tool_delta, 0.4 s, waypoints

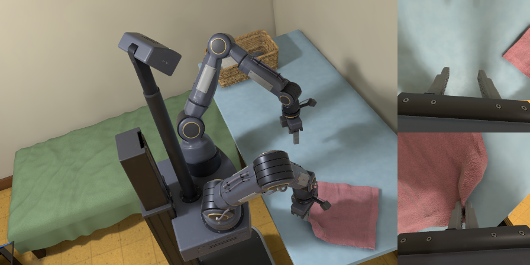R 100 1361 894, 1 100 2, -63 3 -78, 5. L 111 1258 1208, 0 100 0, 18 0 -98, 52. Base. Camera 2201, -15 68 71, 98 22 0

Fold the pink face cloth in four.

R500500501500500501499 L505561532498500486500
